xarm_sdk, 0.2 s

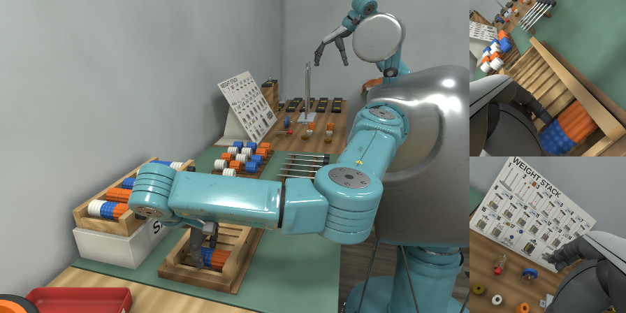R 440 -282 317, 0 0 -100, 100 0 0, 96, tips 15 -12 123, 21 106 124, 4 106 125. L 357 591 40, 0 0 -100, -29 96 0, 29, tips 15 -16 124, 15 -78 126, 7 -44 72. Base. Camera -10 939 447, 58 -73 -37, -80 -60 -7
right.set_servo_cartesian([440.2, -281.7, 316.5, 180.0, 0.0, 90.0])
right.set_gripper_position(850)
right.move_thumb(15.0, -12.0, 123.1)
right.move_index(21.2, 105.6, 124.3)
right.move_middle(4.0, 106.3, 125.3)
left.set_servo_cartesian([357.0, 590.6, 40.3, -180.0, 0.2, -162.9])
left.set_gripper_position(260)
left.move_thumb(15.4, -16.3, 124.1)
left.move_index(15.1, -77.7, 125.8)
left.move_middle(6.6, -43.7, 71.7)
base.move(0.0, 0.0, 0.0)

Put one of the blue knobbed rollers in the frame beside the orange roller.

right.set_servo_cartesian([440.2, -281.5, 316.6, 180.0, 0.0, 90.0])
left.set_servo_cartesian([357.0, 590.6, 46.3, -180.0, 0.2, -162.9])
left.set_gripper_position(294)
left.move_thumb(15.3, -12.4, 124.0)
left.move_index(15.2, -77.4, 125.8)
left.move_middle(6.6, -43.8, 74.0)
